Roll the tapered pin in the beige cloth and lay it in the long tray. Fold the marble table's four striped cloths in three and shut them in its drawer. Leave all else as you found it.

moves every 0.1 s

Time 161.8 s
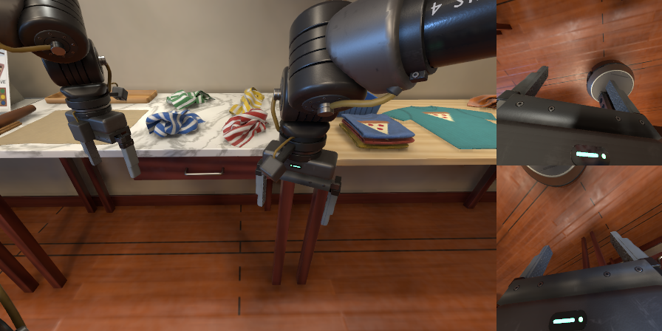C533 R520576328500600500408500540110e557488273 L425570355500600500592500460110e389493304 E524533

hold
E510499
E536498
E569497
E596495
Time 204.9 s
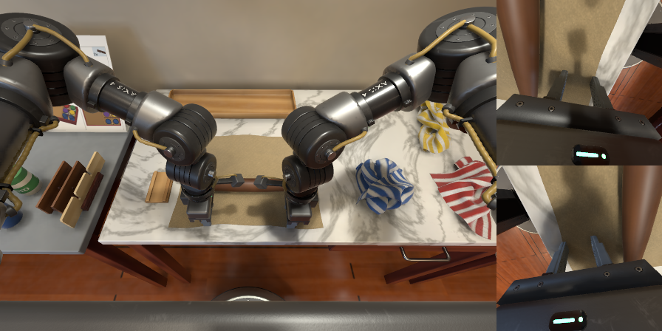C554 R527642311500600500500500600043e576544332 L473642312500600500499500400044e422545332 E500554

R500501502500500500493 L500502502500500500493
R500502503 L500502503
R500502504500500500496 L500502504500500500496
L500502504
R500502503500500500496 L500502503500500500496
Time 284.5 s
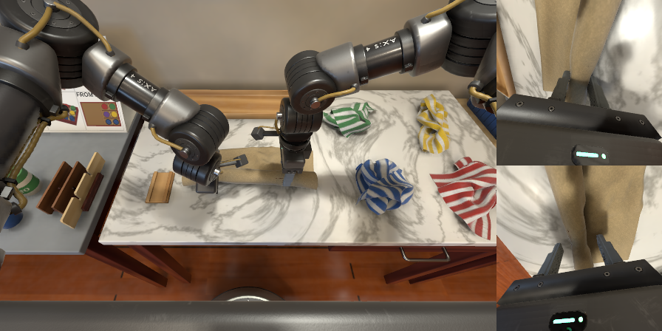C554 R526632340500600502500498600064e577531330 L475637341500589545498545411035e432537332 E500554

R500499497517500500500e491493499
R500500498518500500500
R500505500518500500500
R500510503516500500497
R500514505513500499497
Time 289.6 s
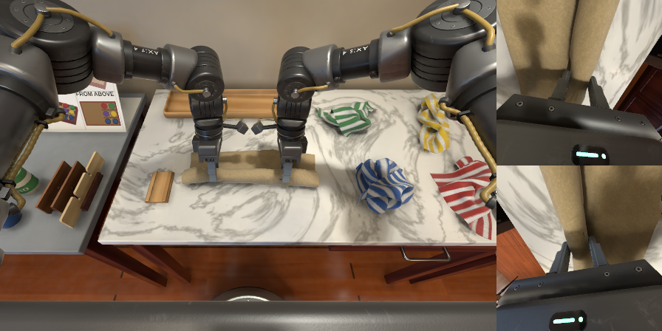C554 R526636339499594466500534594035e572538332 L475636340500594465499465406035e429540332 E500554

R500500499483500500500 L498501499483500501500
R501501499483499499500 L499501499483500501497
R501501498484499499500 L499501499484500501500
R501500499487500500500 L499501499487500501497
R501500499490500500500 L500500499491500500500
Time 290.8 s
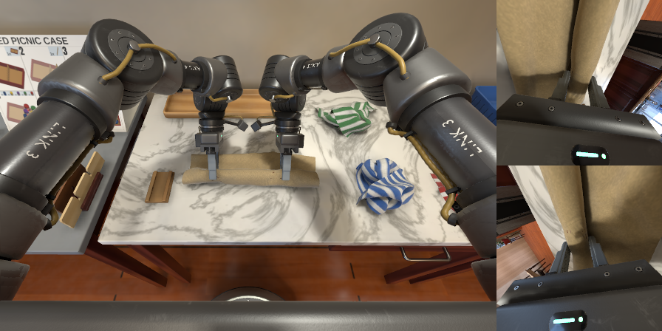C554 R526636339500579439500561579035e552546332 L475636339500579438499438421034e450548331 E500554

L500498498500500501508
L500498498
L500497499500500500521
L500495501502500500500
L500493503505500500509
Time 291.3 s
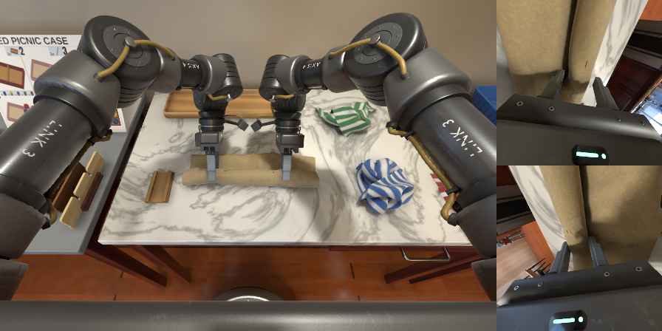C554 R526636339500579439500561579035e552546332 L475635339499579439500439421055e449546331 E500554

L500490506509500500500
L500487508514500500500
L500491505517500500500
L500496501518500500500e465483499
L500500498517500499500e469488498
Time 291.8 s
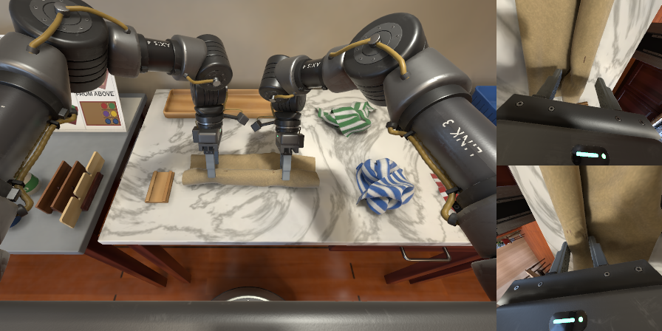C554 R526636339500579439500561579035e552546332 L475631341499591458500458409064e434538332 E500554

L500500498518500499500
L500500498518500500500
L501500497518500500500
L501500497518500500500
L500500497517500499500
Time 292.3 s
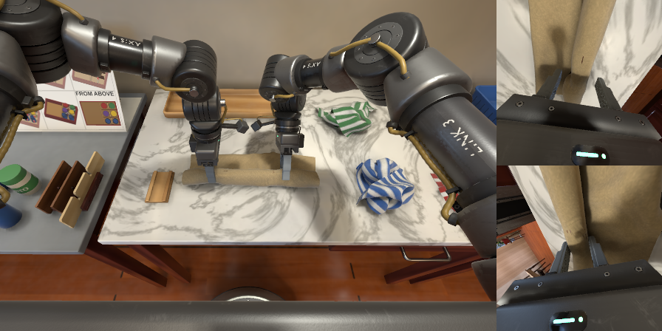C554 R526636339500579439500561579035e552546332 L475631340499600493500493400064e423534330 E500554

L500499497517500499500
L500499498518500500500
L500499498518500500500
L500500498518500500500
L500505500517500500500
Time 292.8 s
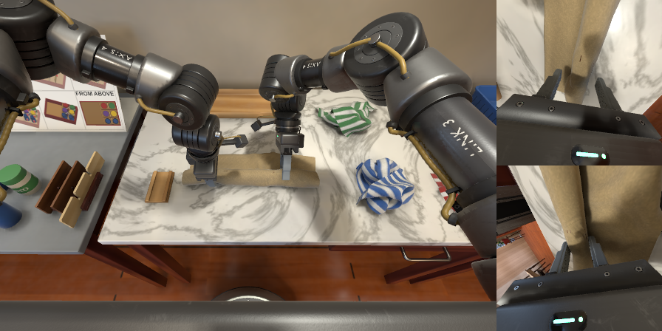C554 R526636339500579439500561579035e552546332 L475631339500597525500525403064e424533330 E500554

L500510502516501500500
L500513504514501500500e520510503
L500513504510500500500
L500508503506500500500
L500503501
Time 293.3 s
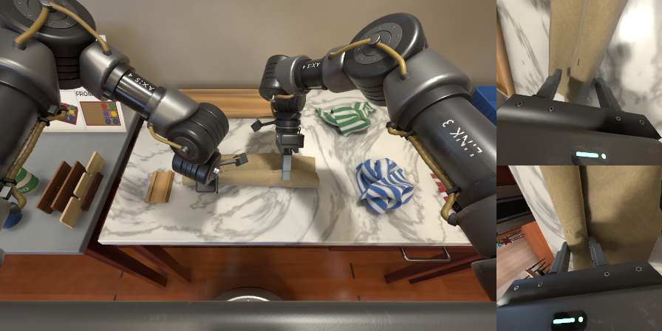C554 R526636339500579439500561579035e552546332 L475636341500589545500545411064e432538332 E500554

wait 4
L500500500
hold
L500500500
hold
hold
L500500500500500500497
hold
hold
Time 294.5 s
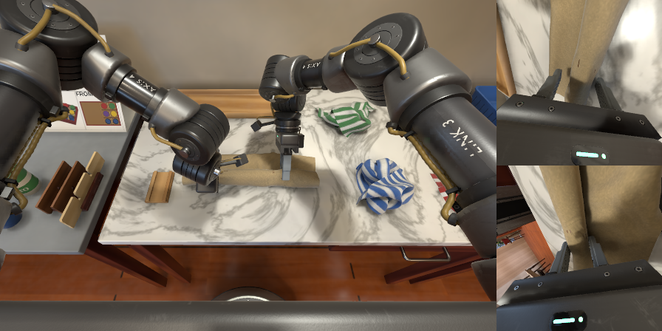C554 R526636339500579439500561579035e552546332 L475637341500589546499546411063e432538332 E500554

L500500500500500500497
L500500500500500500497
hold
L500499499500500500497
hold
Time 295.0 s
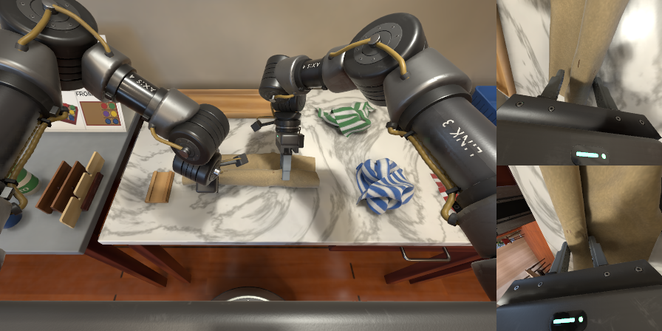C554 R526636339500579439500561579035e552546332 L475637341500589546499546411055e432538332 E500554

L501500500500500500497
hold
L500500500500500500497
hold
L500499500500500500497
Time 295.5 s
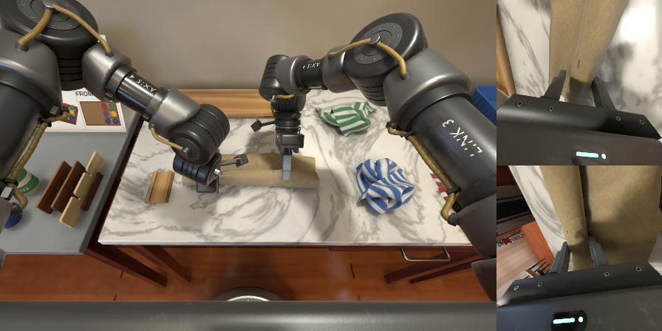C554 R526636339500579439500561579035e552546332 L475637341500589546499546411049e432538332 E500554

L500500500
L500500500500500500497
hold
L500499499500500500497
hold
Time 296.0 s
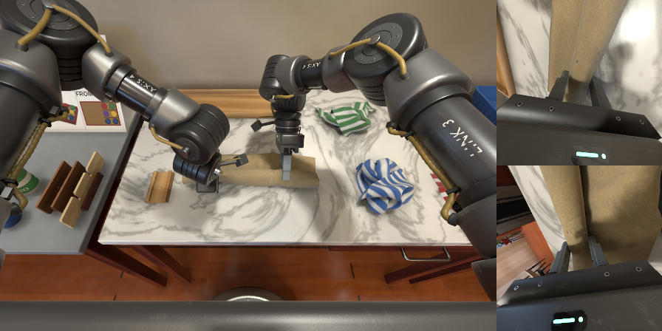C554 R526636339500579439500561579035e552546332 L475637341500589545499545411040e432538332 E500554

L500500500500500500497
hold
L500500500500499500497
hold
L500499500501500500497
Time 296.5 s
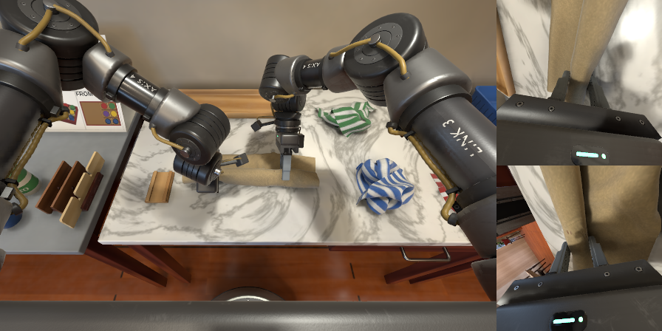C554 R526636339500579439501561579035e552546332 L475637341500589545500545411036e432538332 E500554

hold
L500500500500500500497
hold
hold
hold
R500499498499500500500
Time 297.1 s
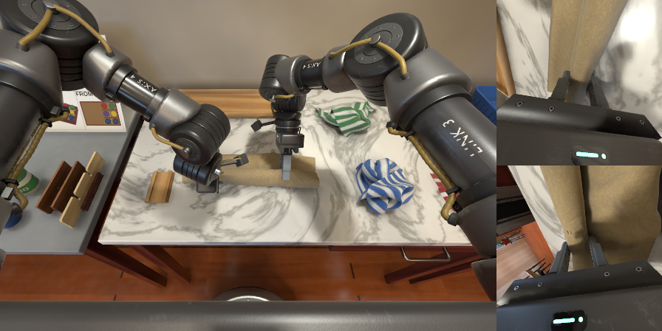C554 R526636339500579439501561579035e552546332 L475637341500589545500545411035e432538332 E500554

R500498498499500500510
R500497497499499500508
R500497498499499501518
R500496500501500501500
R500493502504500500519
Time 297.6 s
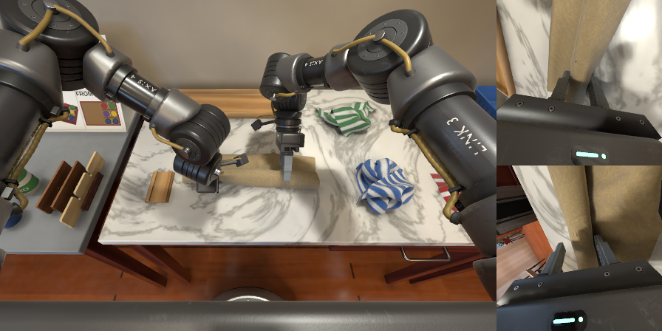C554 R526635339499579439500561579056e553545332 L476637341500589545500545411035e432538332 E500554

R501489506509500500500
R501487509514500500500
R501491506516500500500
R500497501517500500500
R499500498518500500500
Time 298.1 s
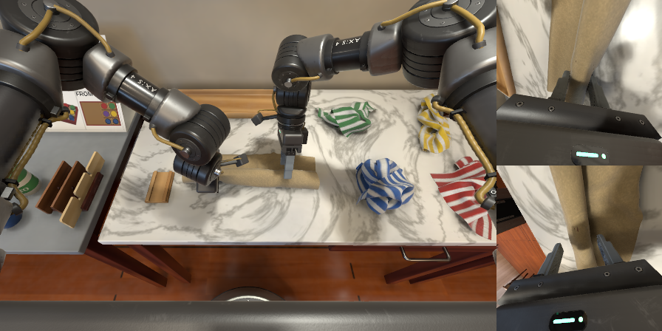C554 R526631341500593462500538593064e567537332 L475637341500589545500545411035e432538332 E500554

R499500498518500500500 L500499500
R499500497518500500500
R500500497518500500500
R501500497518500500500
R500500498517500500500
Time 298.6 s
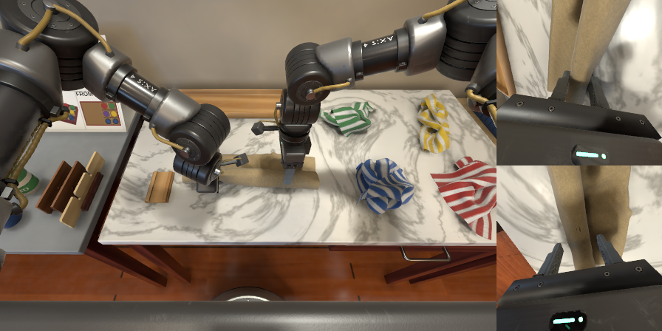C554 R526631340500600495500505600064e578533331 L475637341500589545500545411035e432538332 E500554

R500500498517500500500
R500499497518500500500
R500499497518500500500e493494500
R499500498518500500500
R500505500517500500500
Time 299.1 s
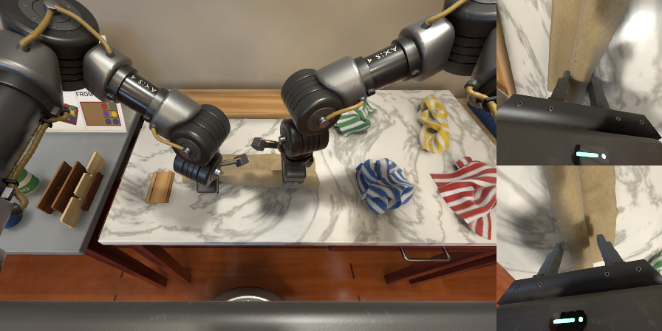C554 R526631339500597524500476597064e576531330 L475637341500589545500545411035e432538332 E500554

R500510502516500500497
R500513504514500500500
R499513505511500500500
R500508503
R500503501502500500500
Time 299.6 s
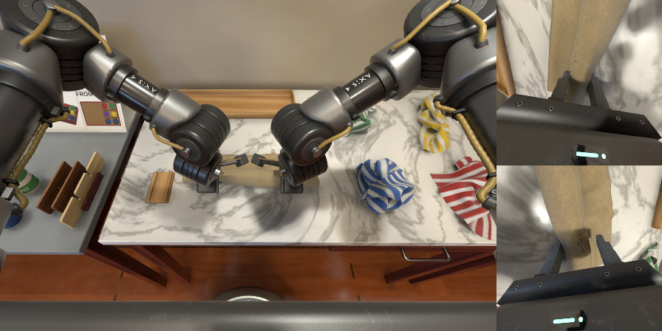C554 R525637340500590544500456590061e568537332 L476637341500589545500545411035e432538332 E500554

hold
hold
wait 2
R500500500500500500497
hold
hold
